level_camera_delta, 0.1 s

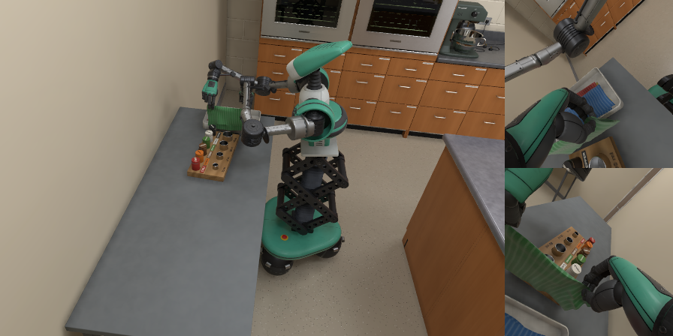R -152 1014 1787, -7 99 -13, -10 -13 -99, 0, tips 16 42 122, 23 55 125, 6 53 124, -10 43 56, -22 42 51. L 43 1012 1765, -6 99 -13, -9 -13 -99, 0, tips 16 -43 122, 23 -57 124, 5 -55 124, -10 -43 56, -22 -42 51. Base. Camera 1190, 4 62 78, 100 -7 0

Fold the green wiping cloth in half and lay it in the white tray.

R501520504499500500500t501510496i499493497m499494497r500500500l500500500 L500520505498500500500t501491497i499506498m500505498r500501500l500500501 B500500500
